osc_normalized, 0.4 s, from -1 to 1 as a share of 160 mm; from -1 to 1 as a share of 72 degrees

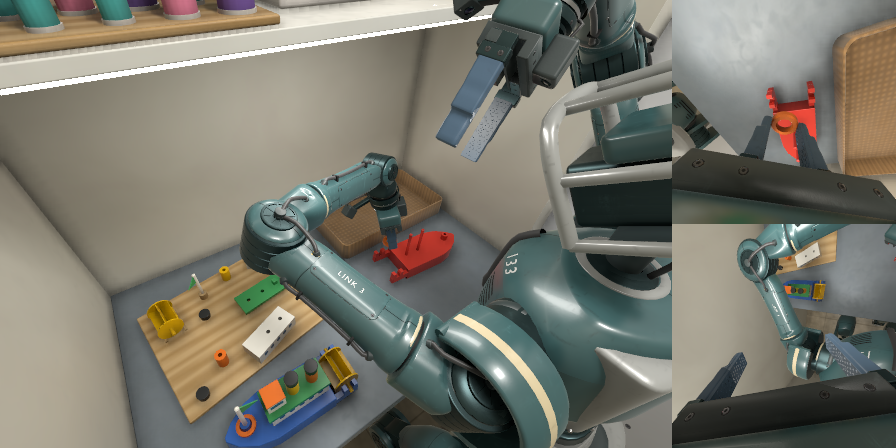R 196 159 543, -5 54 -84, 24 -81 -53, 110. L 400 14 144, -13 -21 -97, 87 -50 -1, 35. Base. Camera 18 450 710, 60 -42 -68, -56 -83 2

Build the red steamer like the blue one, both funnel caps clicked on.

[0.000, 0.000, 0.000, 0.000, 0.000, 0.000, -1.00, -0.070, -0.740, 0.070, 0.003, 0.003, 0.032, 0.50, 0.000, 0.000, 0.000]
